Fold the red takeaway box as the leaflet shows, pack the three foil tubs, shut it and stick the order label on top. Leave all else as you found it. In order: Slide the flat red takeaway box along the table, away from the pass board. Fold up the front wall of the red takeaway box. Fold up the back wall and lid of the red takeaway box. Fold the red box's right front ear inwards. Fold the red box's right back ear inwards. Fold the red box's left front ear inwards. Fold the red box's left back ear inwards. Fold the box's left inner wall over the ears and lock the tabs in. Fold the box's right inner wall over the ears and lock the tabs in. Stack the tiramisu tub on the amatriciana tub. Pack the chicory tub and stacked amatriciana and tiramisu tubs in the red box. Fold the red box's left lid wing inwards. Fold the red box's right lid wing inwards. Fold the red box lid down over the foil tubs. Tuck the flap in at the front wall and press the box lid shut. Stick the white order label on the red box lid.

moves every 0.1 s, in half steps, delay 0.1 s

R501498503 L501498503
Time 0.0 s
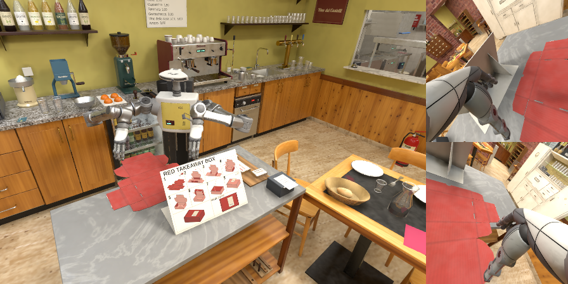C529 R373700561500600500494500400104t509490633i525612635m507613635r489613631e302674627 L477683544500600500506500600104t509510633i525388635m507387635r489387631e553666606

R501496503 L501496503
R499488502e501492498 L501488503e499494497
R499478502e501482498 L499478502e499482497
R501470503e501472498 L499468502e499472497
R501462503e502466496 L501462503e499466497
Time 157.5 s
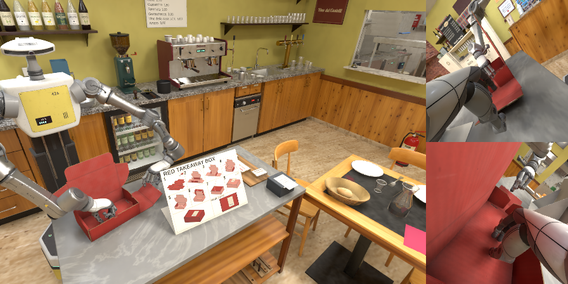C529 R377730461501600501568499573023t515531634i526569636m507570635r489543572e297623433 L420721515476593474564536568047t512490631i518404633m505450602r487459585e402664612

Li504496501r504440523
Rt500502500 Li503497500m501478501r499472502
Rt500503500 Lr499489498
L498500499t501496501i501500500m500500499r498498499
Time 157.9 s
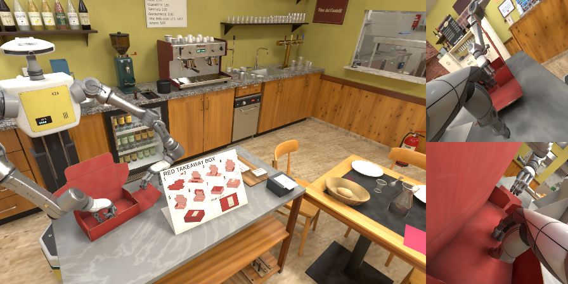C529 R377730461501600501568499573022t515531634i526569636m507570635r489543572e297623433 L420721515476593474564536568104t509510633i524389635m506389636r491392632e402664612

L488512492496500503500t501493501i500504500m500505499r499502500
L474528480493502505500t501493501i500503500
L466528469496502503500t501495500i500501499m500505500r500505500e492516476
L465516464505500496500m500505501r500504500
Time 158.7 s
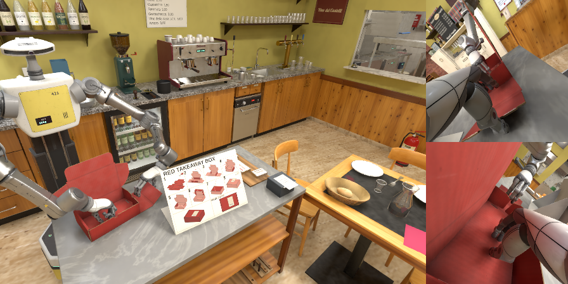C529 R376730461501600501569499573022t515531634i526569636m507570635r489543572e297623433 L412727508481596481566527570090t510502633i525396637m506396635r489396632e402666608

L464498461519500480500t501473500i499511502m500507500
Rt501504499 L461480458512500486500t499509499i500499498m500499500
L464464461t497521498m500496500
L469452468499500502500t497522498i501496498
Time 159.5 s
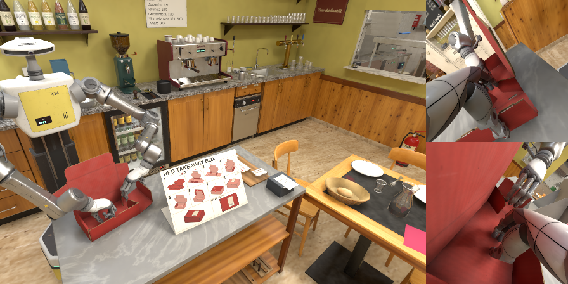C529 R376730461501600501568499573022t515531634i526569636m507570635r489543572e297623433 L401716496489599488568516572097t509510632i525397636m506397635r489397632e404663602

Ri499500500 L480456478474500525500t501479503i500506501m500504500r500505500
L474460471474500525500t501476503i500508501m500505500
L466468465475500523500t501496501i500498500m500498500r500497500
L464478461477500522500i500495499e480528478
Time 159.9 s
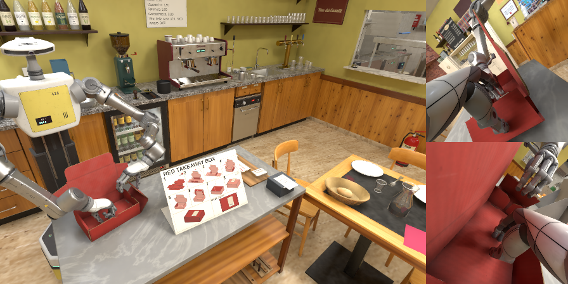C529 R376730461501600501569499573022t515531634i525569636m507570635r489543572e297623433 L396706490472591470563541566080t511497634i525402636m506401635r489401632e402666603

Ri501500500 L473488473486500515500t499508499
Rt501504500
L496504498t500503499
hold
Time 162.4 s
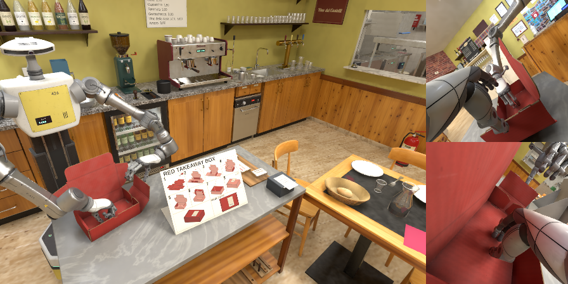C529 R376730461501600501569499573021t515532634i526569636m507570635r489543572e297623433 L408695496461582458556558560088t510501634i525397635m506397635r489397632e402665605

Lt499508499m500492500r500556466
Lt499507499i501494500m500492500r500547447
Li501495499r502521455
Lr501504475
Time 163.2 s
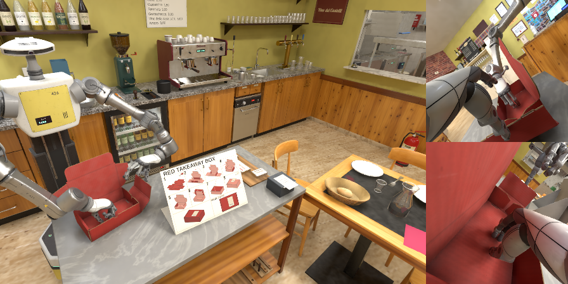C529 R376730460501600501569499573021t515532634i526569636m507570635r489543572e297623433 L408695496461582458556558560104t509511633i526388635m507387635r489456572e402665605

L529508531501500498500t502488501i500512500m500510500
L532510534t502489500i500510500m500511500e507488508
L530510533t502490500i500510500m500511500
Ri499501500 L528510532t502490500i500510500m500511500
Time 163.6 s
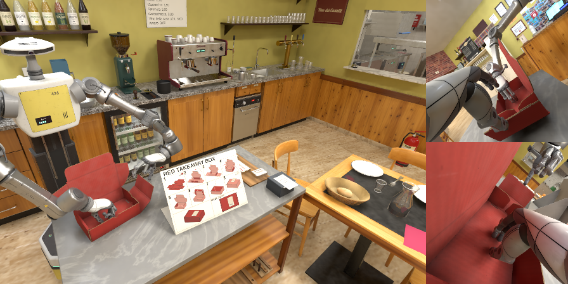C529 R376730461501600501568499573022t515531634i526569635m507570635r489543572e297623433 L414697502461582458556557560079t511496634i526403636m506399635r489457572e403664607

Rt501504500 L531510532t502490500i500510500m500511500
L531510532t502490500i500509500m500511500
L529512531t500497500i500504500m500505500
L527518530t500498500i500503500m500505500
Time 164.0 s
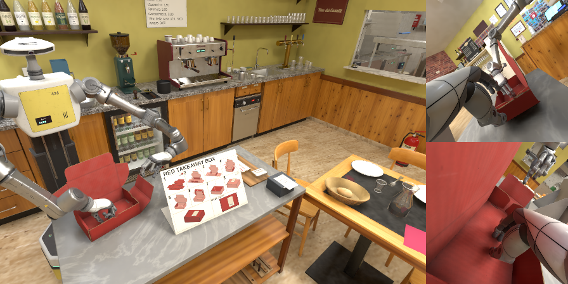C529 R376730461501600501569499573022t515531634i525570635m507570635r489543572e297623433 L421699509461582458556557560053t513484634i526415636m506413635r489457572e403663609

Ri501500500 L523526525i500502500m500501500
Rt501504500 L519532521t500491499i500506499m500505499r500500498
L518536518t500499500i500500499m500501500r500500499
L516538517t500499500i500499500r500500501
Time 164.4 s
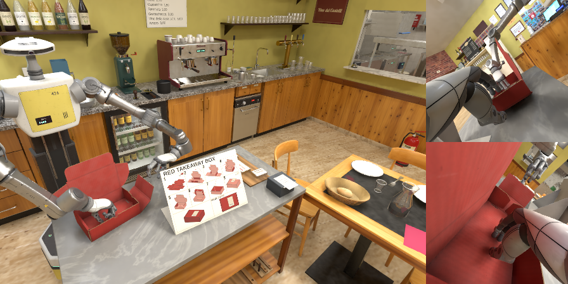C529 R376730461501600501569499573022t515531634i526570635m507570635r489543572e297623433 L426705514461582458556557560045t514480634i526420635m506417635r489457571e403664609

L513540514500500500500t500502500r500500501
L509542509499500502500
L505544507499500502500
L505546507
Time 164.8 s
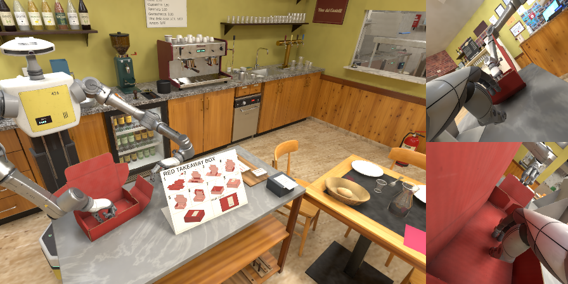C529 R376730461501600501569499573022t515532634i526570635m507570635r489543572e297623433 L429714517460581457556558559048t513481634i526417636m506417635r489457571e402665605

L494536495500500500500e500504473
L474516471
Rt501505500 L462494456
L459474457
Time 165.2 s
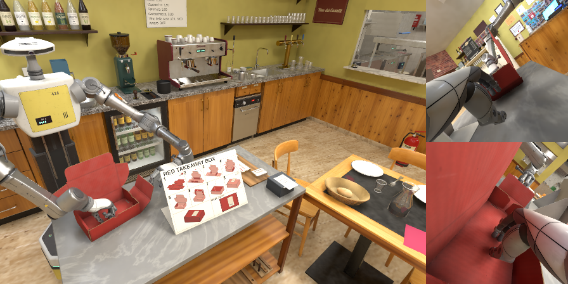C529 R377730461501600501569499573022t515531634i526570635m507570635r489543572e297623433 L426720514460581457555559559048t513481634i526417636m506417635r489457571e401667601

L461462458
L461462458497500501500
L459468457495500504500
L458474454495500504500e497506489
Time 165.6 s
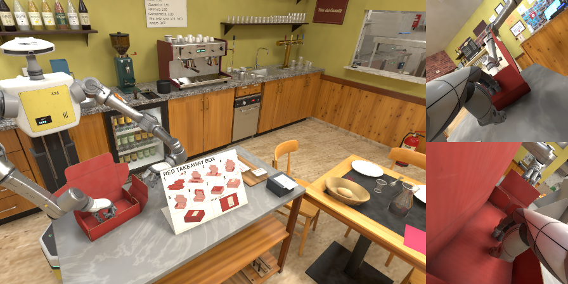C529 R376730461501600500569499573022t515532635i526570635m507570635r489543572e297623433 L418713505460581457555559559048t513481634i526417636m506417635r489457571e400669603

L457480453494500504500m501500500e495508484
Rt501504499 L456490450492500507500e489514477
L456500450492500507500
L456508450493500505500i500499500
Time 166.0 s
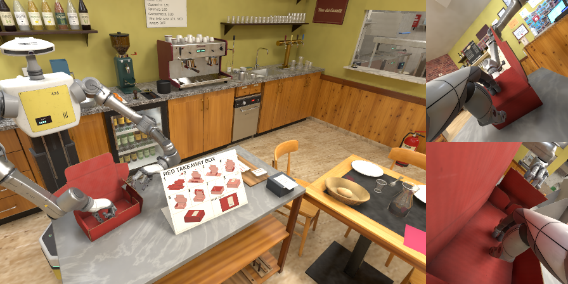C529 R376730461501600500569499573022t515532635i526570635m507570635r489543572e297623433 L408710495456577453553564556047t513481634i526418635m507417635r489457571e398671600

L459514457
L466520465505498496500
L475518474514498487500i500498500
L482512482521500481500i500499500
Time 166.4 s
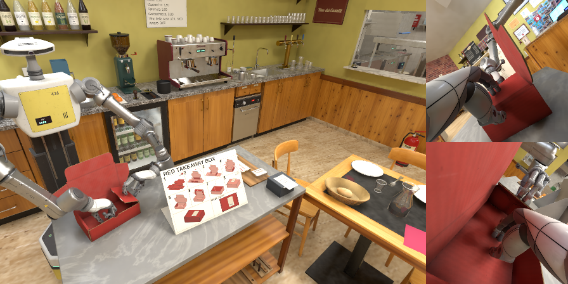C529 R376730460501600501568499573022t515532634i526570635m507570635r489543572e297623433 L401713486457577454553563557047t513481634i526417635m507418635r489457571e395675595

L488508487525500477500m499498501
L492506489528500476500i500501500
L492506489529500474500e524464488
L493510492527500473500e524464483
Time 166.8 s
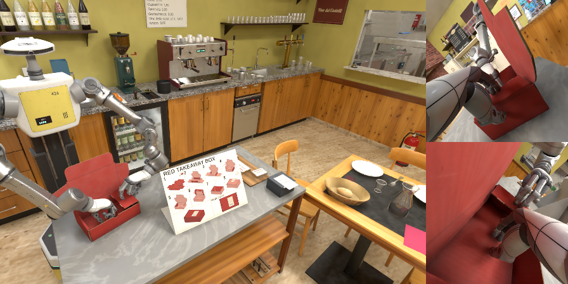C529 R376730460501600501568499573021t516532634i526570635m507570635r489543572e297623433 L399715484471591469562542566048t513481634i526417635m507416635r489457571e399671594

L492512494526500475500e520468479
L492514494528500476500
L492514494528500476500m500501500
Rt501503500 L494516495526500475500
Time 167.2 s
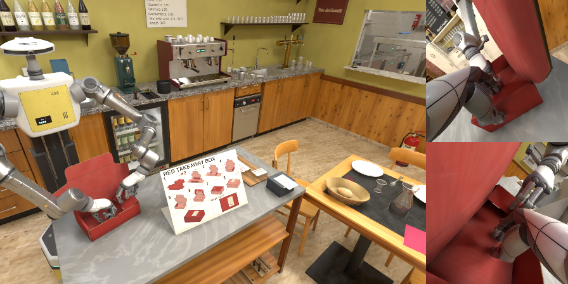C529 R376730460501600501569499573021t516532634i526570635m507570635r489543572e297623433 L398718484489599488567516572049t513481634i526417635m506416636r489457571e403664590

L496512495519500480500
L497504496510500489500
Lm501501500
hold
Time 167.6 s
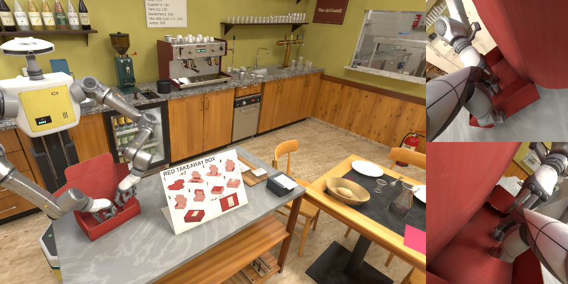C529 R376730460501600501568499573021t516532634i526570635m507570635r489543572e297623433 L398720483500600500568500573049t513482634i526417635m506417635r489457571e404660585

hold
L503502504t500500501i500501500
L504502505i500504500
Rt500503500 L504500505i500505500
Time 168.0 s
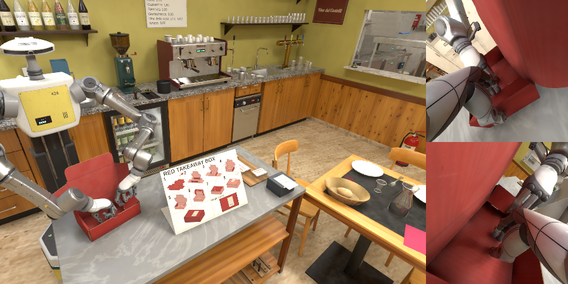C529 R376730460501600501568499573021t516532634i526570635m507570635r489543572e297623433 L398720483500600500568500573049t513482634i526418635m507417635r489457571e404660585

L504500505i500501500
L504500505t501490498i500503499m499504499r500500499
L506502505t501491498r500500498
Rt500502500 L506500505t501492499r500500497
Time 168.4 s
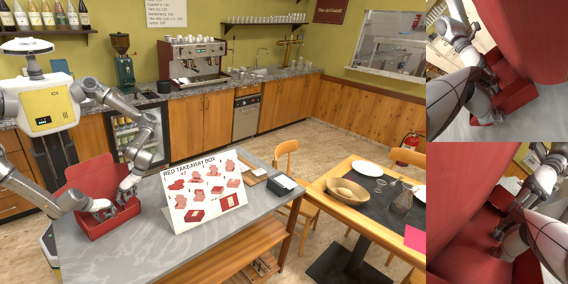C529 R376730460501600501569499573021t516532634i526570635m507570635r489543572e297623433 L399720484500600500568500573044t514479634i526420635m507417635r489457571e405660586

L504500505t500495499i499504500m500505499
L504500505t499497500r500499498
L506500505t499498500
L506502505t499498500
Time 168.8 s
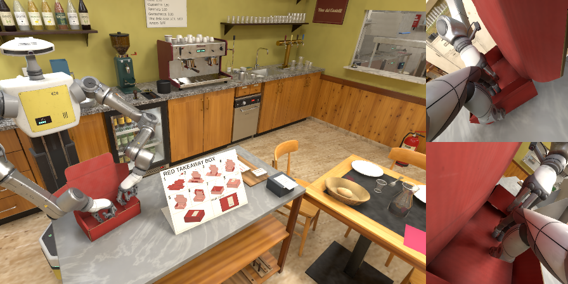C529 R376730460501600501568499573021t516532634i526570635m507570635r489543572e297623433 L399720485500600499568500573040t514475634i525420635m507418635r489456568e405660587

L508502506t500498499i500503499m500504499
Rt500501500 L508502506t500498499
L508502506t499499499
L510502507t499500500
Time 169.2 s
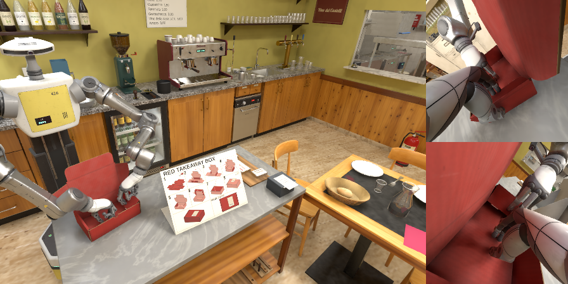C529 R376730460501600501568499573021t516533634i526570635m507570635r489543572e297623433 L400720485500600499569501573039t515472633i526419635m507417635r489456568e405660587

L509502509t499500500
Lt499500500r500500499
Lt499500500
R502500501500500500500 L502500501500500500500t499500500
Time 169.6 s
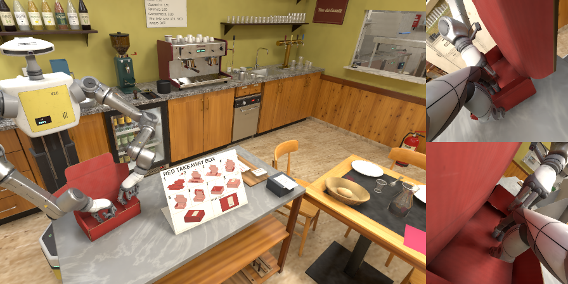C529 R376730460501600501568499573021t516533634i526570635m507570635r489543572e297623433 L401720486500600499568501573040t515473633i526418635m507415635r489456567e405660588

Rt500500501 Lt499500500
R501500503t500498500 Lt499499500i500504500m500505500
Lt499498500i500503500m500504500
Rt500498500 Lt499498500
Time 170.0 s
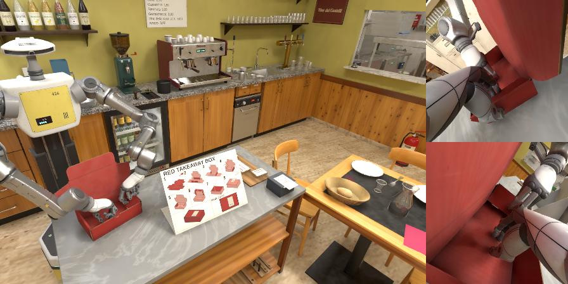C529 R377730461500600500568499573020t516533634i526570635m507570635r489543572e297622433 L401720486499600499568501573036t515473633i526422635m507420635r489456567e405660588

Lt500497500i499504500m500504499
R495506502501500498500 L498500504t500496500
R493516501t499497501 L499502506503500499500
R492518503503500499500 L497502505t500496499i500504499m500504499
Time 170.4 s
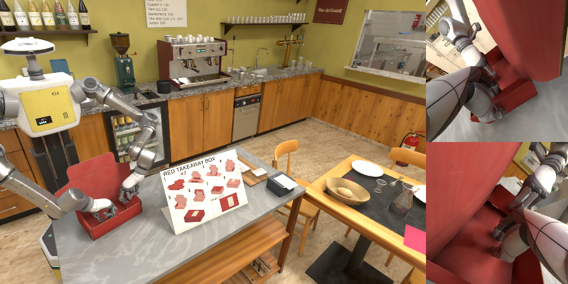C529 R377730461501600501569498573020t516534634i526570635m507570635r489543572e296623433 L401720486500600499568501573034t515472634i525423635m507422635r489456567e405660588

L498502504t500496499m500504500
R494518504t499495501 Lt500496499
Lt499496499i500503500
Rt499494501 Lt499497499i500503500m500503499
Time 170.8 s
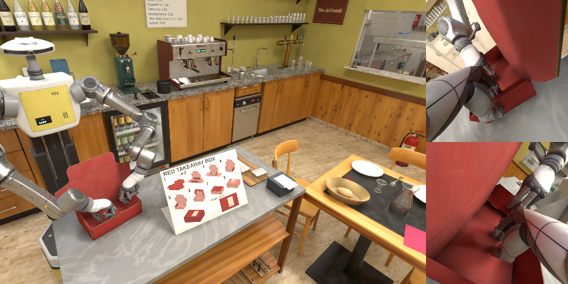C529 R377730460501600501569498573019t516534633i526570635m507570635r489543572e296623433 L401720487500600500568500573031t515470633i525425635m507423635r489456567e405660588

Lt499497500m500504499
R492518503t499494502 Lt499497500i500503500
Rt499493502 L500502500t499497500
L501510503501500498500t499496499i500504499
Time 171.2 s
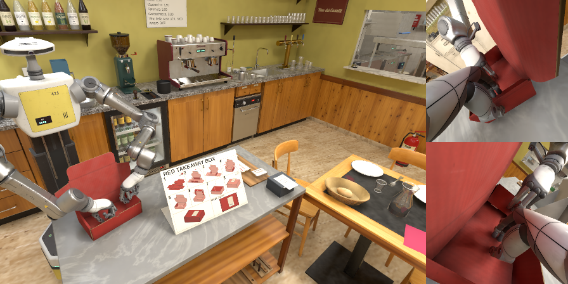C529 R377730460501600501569498573019t516534633i526569635m507570635r489543572e296624433 L401720487500600500568500573029t515470633i526425635m507424635r489456567e405660588

L503516504502500496500t499496499i500505499m500503500
Rt498492502i499500500 L503518504504500497500t499497499m500503500
L503518504t499498500m500503500
Rt498491502 L504522506504500497500t499499500
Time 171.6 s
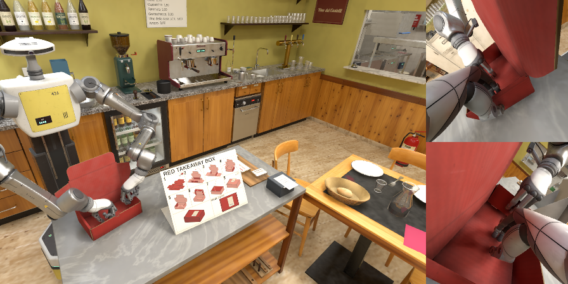C529 R377730460501600501569498573019t516534633i525570635m507570635r489543572e296623433 L402723487501600501568498573023t516466633i526428635m507427635r489456567e405660588

L504526506t499499500
Rt498490503 L504530506504500497500t499500500
Rt498489503i501500500 L504538506506500496500t499500500
Rt498488503 L504544506t499499500
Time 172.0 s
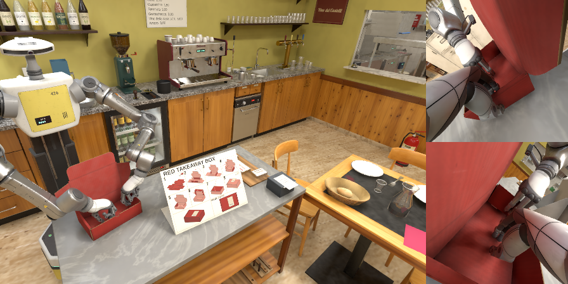C529 R377730460502600501569498573019t516535634i525570635m507570635r489543572e296624433 L402725487504600502569496573023t516466633i526428635m507428635r489454562e404661587

L503546508507500499500t499499500
Rt498488502 L503544511t500495499i499504500m500503500
Lt500493498m500503499
Lt500492498i499505499m500503499r500500508
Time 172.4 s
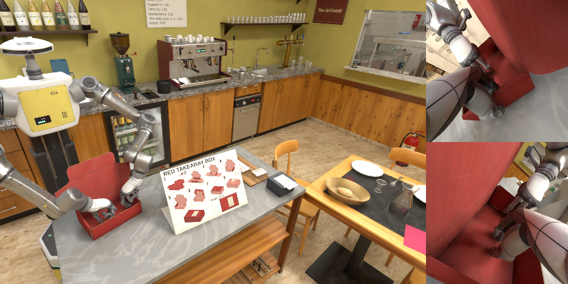C529 R376730461502600501569498573022t515531635i526570635m507570635r489543572e297624433 L402726486508600504569492572022t516468634i526430635m507430635r489455557e404661585

Lt501490498i499505499m500504499
Rt498491501 Lt501489498i499505499r500500507
Lt501488497i499505499m500504499
Rt499492500 Lt501486496i500506498m499504498
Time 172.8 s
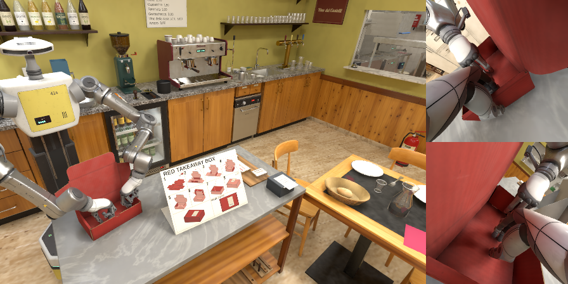C529 R376730461501600501569499573024t515529635i526570635m507570635r489543572e297624434 L402726486509599504569491572019t516467634i525432635m507432634r489455557e404661584

Rt499494500 Lt501485496i500507499m499505499
L504536513502496510500t501484495i499507498
Rt499496501 Lt501483495m500504499
L506538514t502482494i499506498m500504498
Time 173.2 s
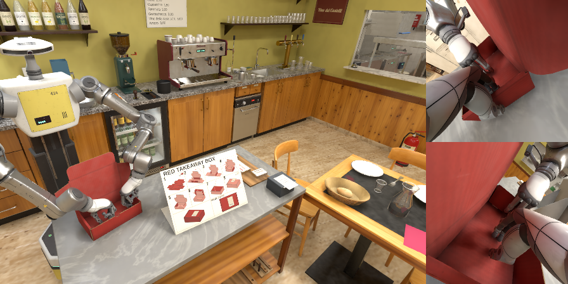C529 R376730461501600501569499573025t515528634i526570635m507570635r489543572e297624434 L402726486510599504569490572017t516467634i525435635m506435634r489455557e404661584

Rt499497501 Lt502481494i499506498m500504498
L506540514t502480494m500504498r500500506
Rt499497501 Lt502479493i499507498m500505498
Rt500498501 Lt502477493
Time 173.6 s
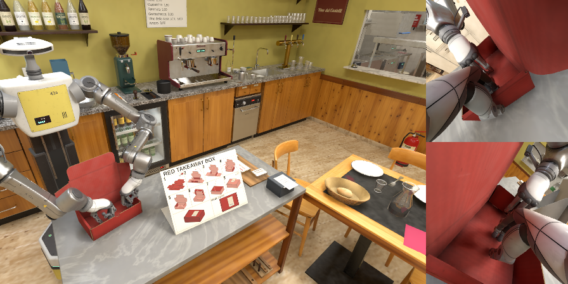C529 R376730460501600501569499573024t515529634i526570635m507570635r489543572e297624434 L402726486510599504569490572016t516467634i525435634m506436633r489454557e404661584

Lt502476492i499508497m500505498
Rt500499501 Lt502475491r500500505
Lt502474491i499508497m500506498
Rt500500501 Lt503473490i499508497m499506497
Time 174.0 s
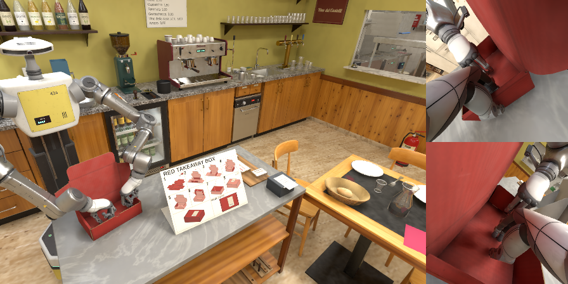C529 R376730460501600501569499573024t515530634i526570635m507570635r489543572e297624434 L402726486510599505569489571014t516467634i525437634m507437633r489454557e404661584

L504542513t503472490
Rt500500501 L504544513t503471489i499509497m499506497r500500504
Rt500501501 L506544514t503470488m500506497
Lt503469488m500507497
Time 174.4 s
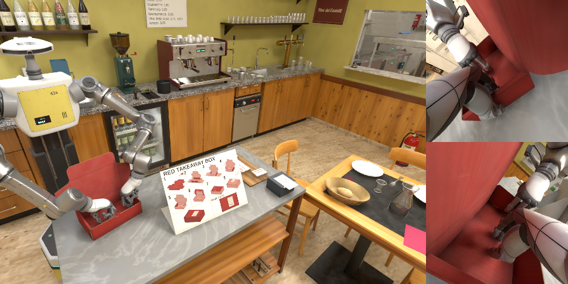C529 R376730460501600501569499573023t515530635i526570635m507570635r489543572e297624434 L402727486511599505569489571013t516467634i525438634m506438632r489454557e404661584

Lt503468487i498509496r500500504
Rt500501500 Lt504467486i498510496m500507496
L506542514t503473490i499508497m500506497r500500502
L506528514496496516500t501490497i500503499m500502499r500500501
